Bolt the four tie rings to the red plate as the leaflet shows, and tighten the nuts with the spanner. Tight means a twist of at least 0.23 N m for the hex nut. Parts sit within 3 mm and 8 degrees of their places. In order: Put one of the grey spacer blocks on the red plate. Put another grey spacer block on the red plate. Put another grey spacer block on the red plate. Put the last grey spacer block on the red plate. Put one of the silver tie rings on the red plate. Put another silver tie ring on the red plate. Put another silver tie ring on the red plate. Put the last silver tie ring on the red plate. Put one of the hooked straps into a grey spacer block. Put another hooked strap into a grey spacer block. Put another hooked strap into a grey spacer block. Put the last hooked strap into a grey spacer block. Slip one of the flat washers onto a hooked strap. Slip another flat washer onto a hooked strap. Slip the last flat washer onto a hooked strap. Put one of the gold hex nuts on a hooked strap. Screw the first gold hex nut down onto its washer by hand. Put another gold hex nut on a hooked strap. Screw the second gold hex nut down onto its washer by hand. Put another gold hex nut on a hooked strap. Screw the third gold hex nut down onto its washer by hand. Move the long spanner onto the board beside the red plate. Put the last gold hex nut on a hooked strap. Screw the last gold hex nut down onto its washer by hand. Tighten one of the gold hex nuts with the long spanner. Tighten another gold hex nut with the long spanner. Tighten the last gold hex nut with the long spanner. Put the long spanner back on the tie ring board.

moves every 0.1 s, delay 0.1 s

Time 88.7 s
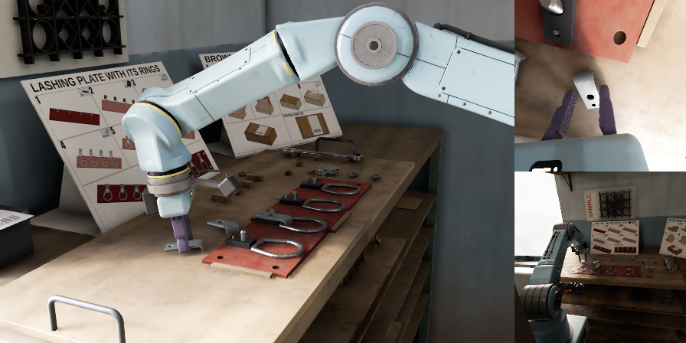C516 R468589458514599500498500400036e535512438

R500500500500499500464
hold
hold
hold
hold
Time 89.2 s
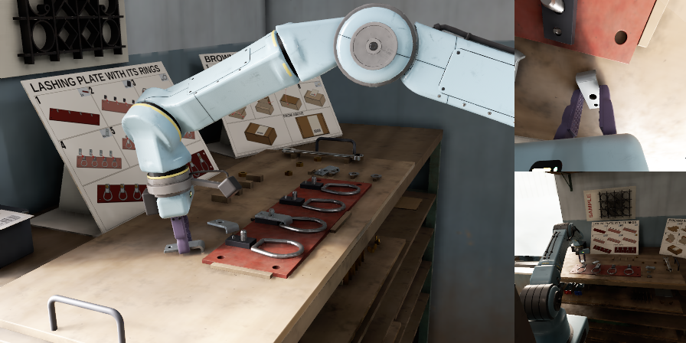C516 R468589458514599500499500400024e535512438

hold
hold
hold
R500487500
R503475501500502501500
R515473505501509503500
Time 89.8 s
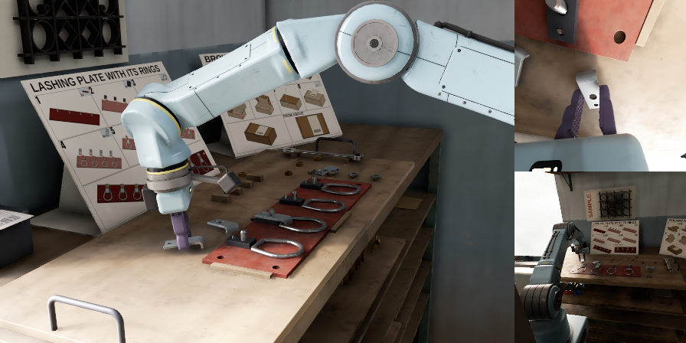C516 R468584458513599500498500400024e537508438

R528478509501516505500
R536483512501521507500
R540492514501524508500
R536501512501522506500
R524507508501514504500
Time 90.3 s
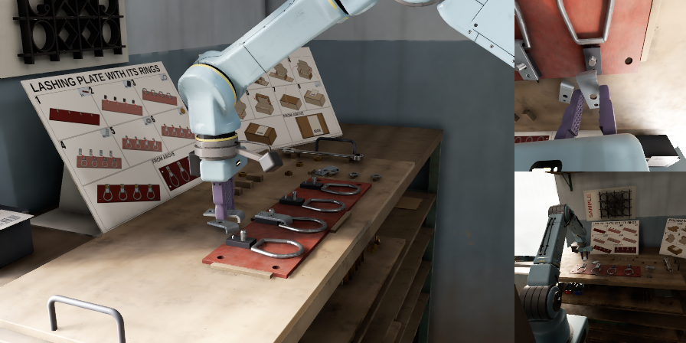C516 R487578463501600499461500408024e551485439

R511509504501506502500
R504506502501502500500
R501502500
hold
hold
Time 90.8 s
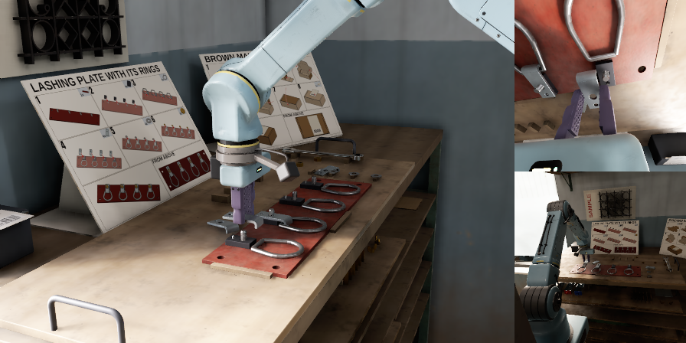C516 R490581464500600500456500410024e552484439

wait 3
R501500494
R502501488499500500500
R503501485
R503502487
R502504491
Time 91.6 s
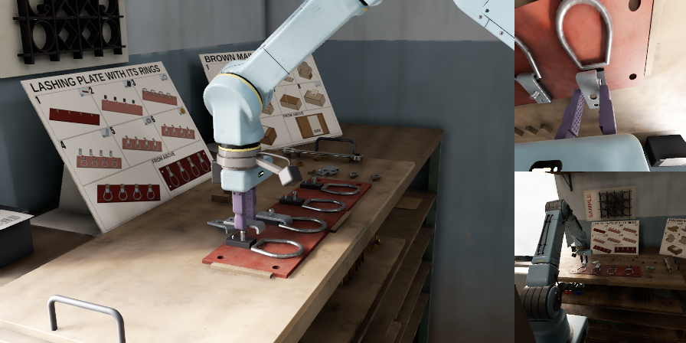C516 R491581459500600499456499410024e553482437

R501507496
R501509499
R500509500
R500508500
R500506500
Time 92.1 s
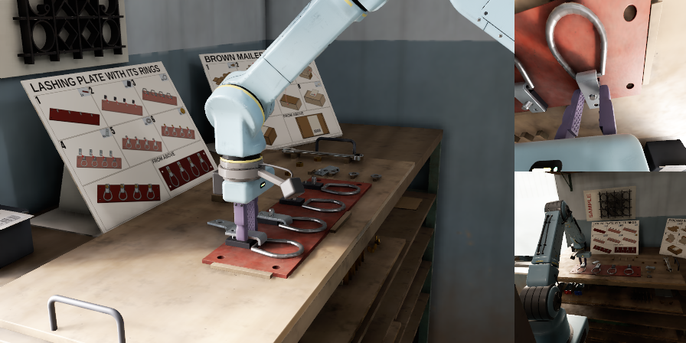C516 R491586458500600499456499410024e551484437

R500503500
hold
hold
hold
R500500500500500500510
R500500500500500500509
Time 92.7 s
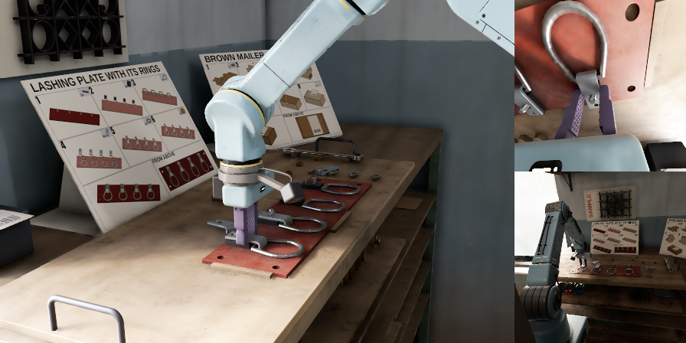C516 R491586458500600499456499410026e551485437

hold
hold
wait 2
R500498499
R499496499500500500503
R497487501500502500500
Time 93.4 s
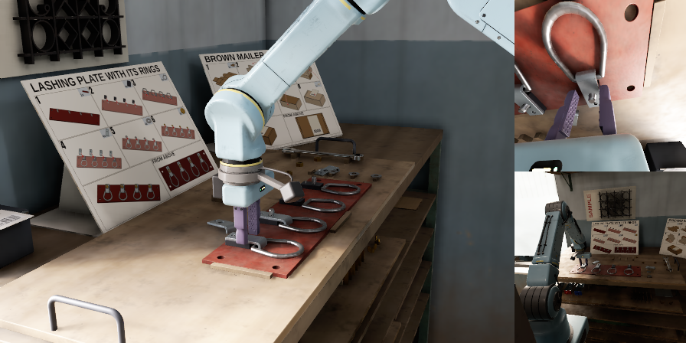C516 R491586457500600499456499410035e551484437

R495481508499505499500
R487484523498514496500
R479492537497523494500
R475499542496527493500
R478501539495525495500
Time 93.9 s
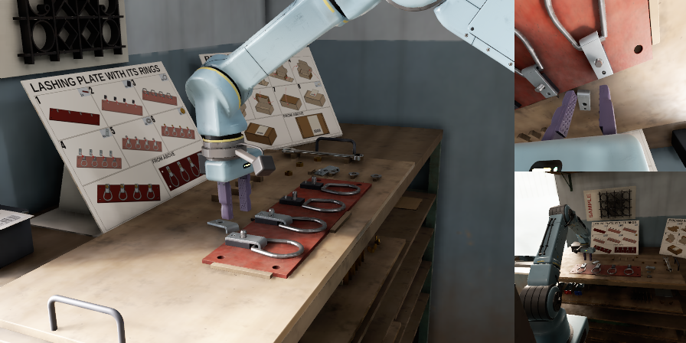C516 R483579471506600494431500428036e546493443

R485506527496517497500
R492510515498509498500
R497507505
R500503502500501500500
hold
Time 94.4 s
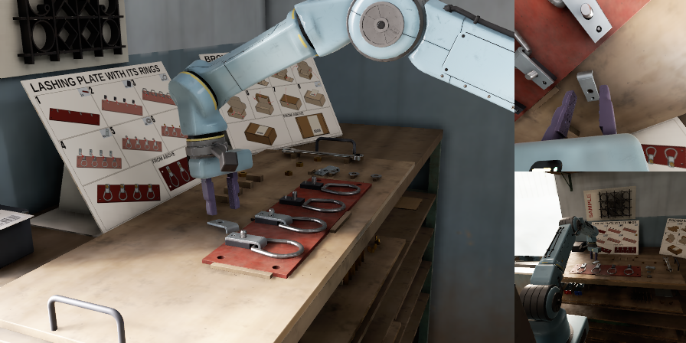C516 R479582479508599489420500440036e542504449

hold
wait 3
R499503504
R499507508
R499511508
R499512504
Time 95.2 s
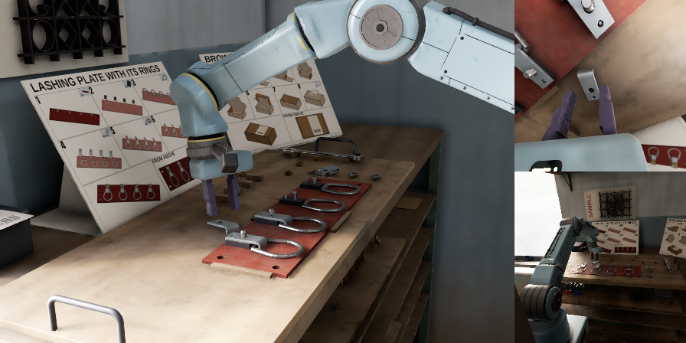C516 R479584481508599489420500440036e542507450

R500511501
R500510500
R500508500
R500506500
hold
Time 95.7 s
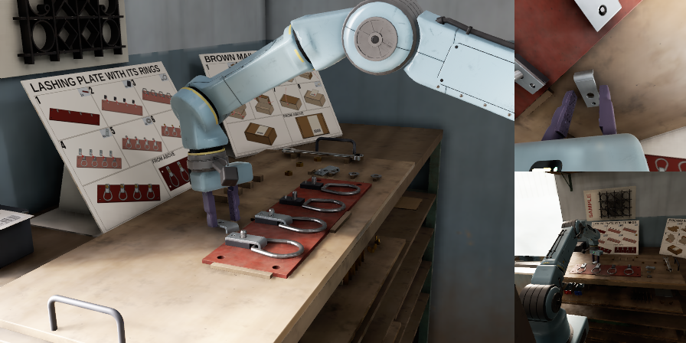C516 R478589482508599489420500440036e541509451

hold
R500500500500500500464
hold
hold
hold
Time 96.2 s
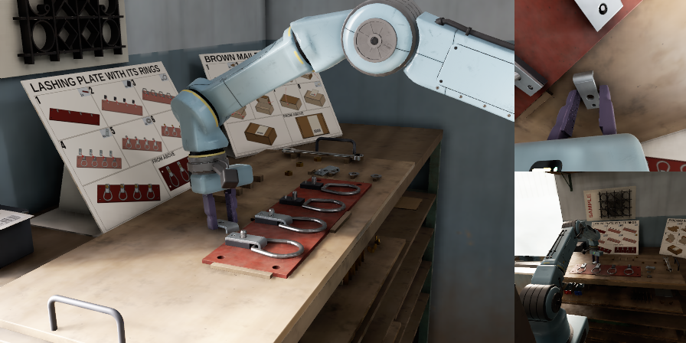C516 R479589482508599489420500440024e541509451

hold
hold
hold
hold
R500488500
R502477502500499500500
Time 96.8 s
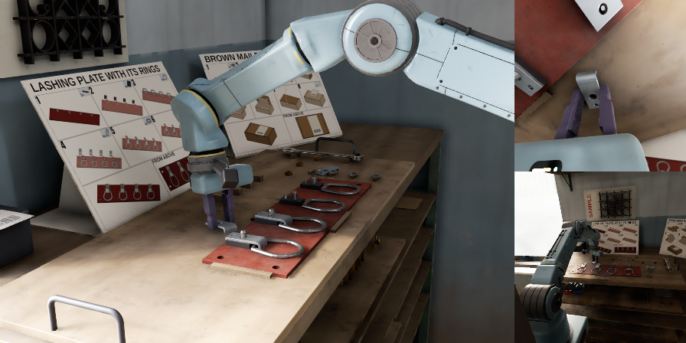C516 R479589482509599489420500440024e541508451

R514471513502495501500
R527475526503490502500
R536483536503486503500
R540493539503483503500
R542499540503483503500
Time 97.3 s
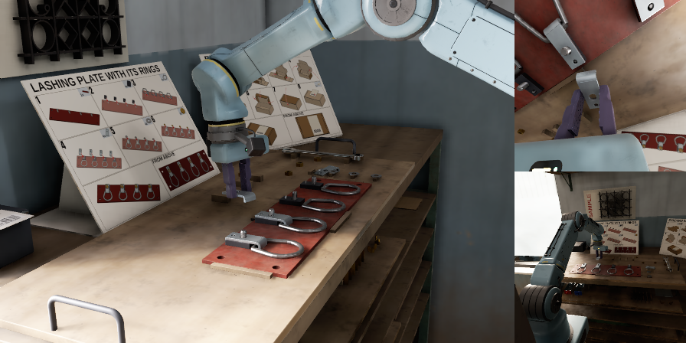C516 R489578492506600493429500430024e549497454

R542499540503484504500
R539500538502485504500
R534502533502486503500
R522507521501491502500
R511509510501496501500
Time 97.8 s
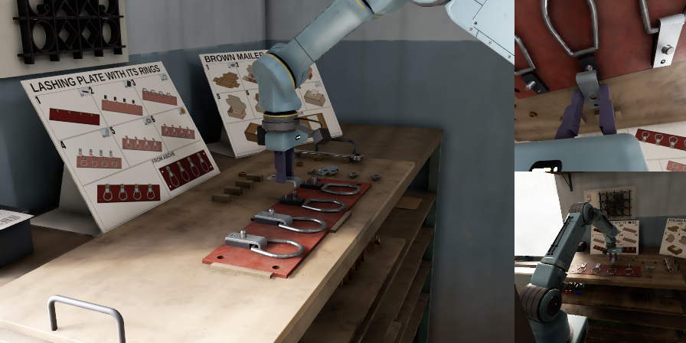C516 R512578513501600500454500411024e564487466

R503507503
R501502501500500500500
hold
hold
hold
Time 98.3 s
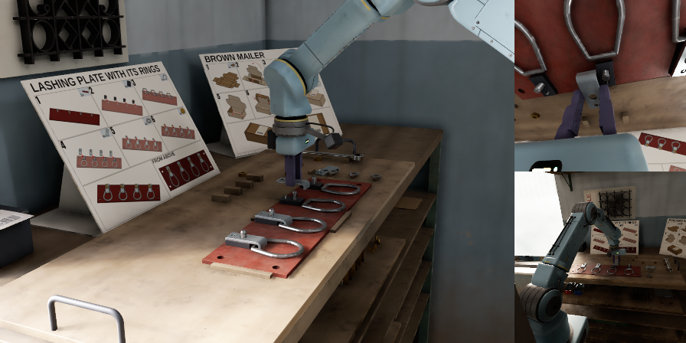C516 R513580514500600500455500410024e565488467

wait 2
R501500493
R503501487
R503501485
R503502488
R502505491500499499500
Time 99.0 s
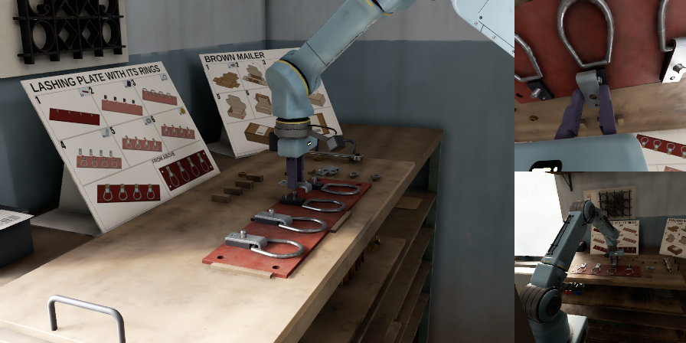C516 R514581509500600500455500411024e565485464

R501507495
R501509498
R501509500
R500509500
R499506500
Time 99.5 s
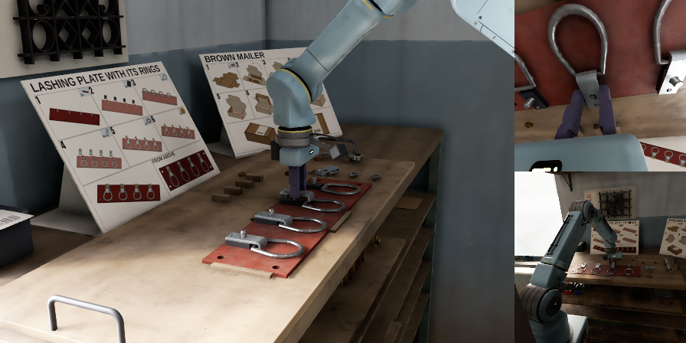C516 R515585507501600500456500410024e564486464

R500503500
hold
hold
hold
R500500500499500500510
R500500500500500500509
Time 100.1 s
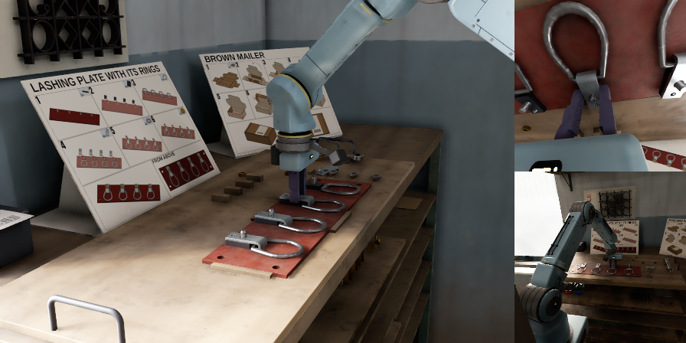C516 R515586507501600500456500410024e564487465

R500500500500500500500
hold
hold
hold
R499499499
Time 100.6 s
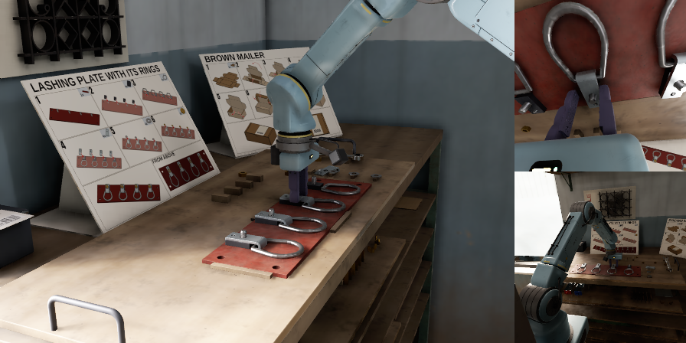C516 R515586507501600500456500410033e564487465

R499496498
R500488500
R503482505500497500503
R510484520500489499500
R518490536499481498500
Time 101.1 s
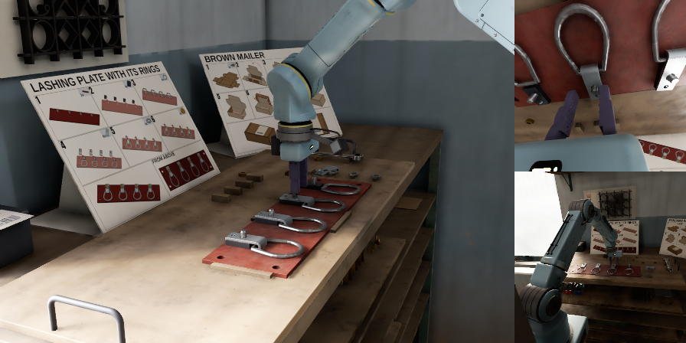C516 R516580510501600500463500407036e566484465

R523496546499476497500
R525498549499473497500
R525500549499472497500
R525501550500473497500
R524501549501474497500
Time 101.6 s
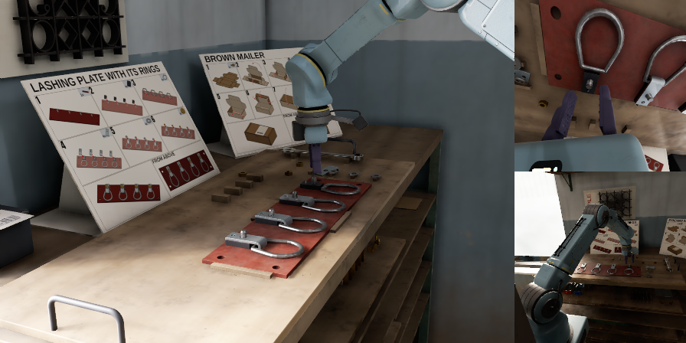C516 R530579536507600500511500401036e575492481

R525500550501474497500
R525500550501473497500
R524500549501474497500
R521501545501476498500
R518501539501479498500
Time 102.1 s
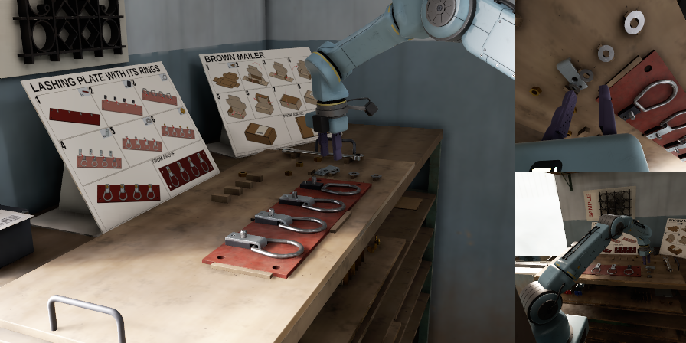C516 R544579562510599506556500417036e582505494

R512504525501487499500
R506507512501493500500
hold
R501501501
hold
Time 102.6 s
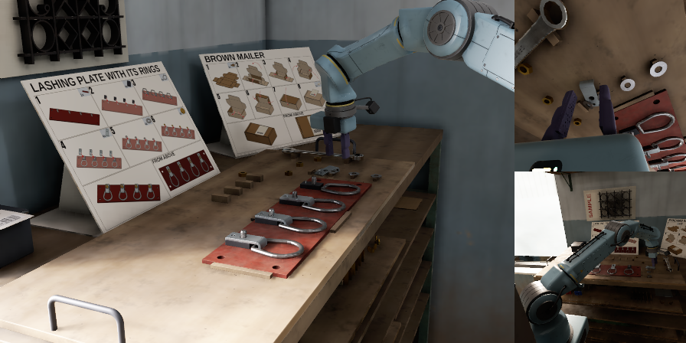C516 R548581569510599509567500425036e584510498

hold
hold
R499500500
hold
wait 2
R495503500
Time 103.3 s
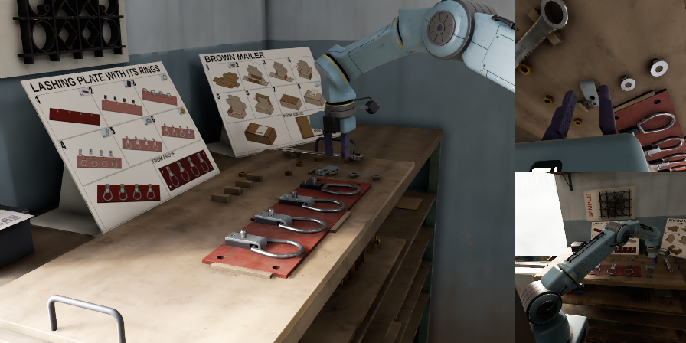C516 R547581569510599509567500425036e584510498

R491507500
R491510500
R494511500
R497511500
R499511500
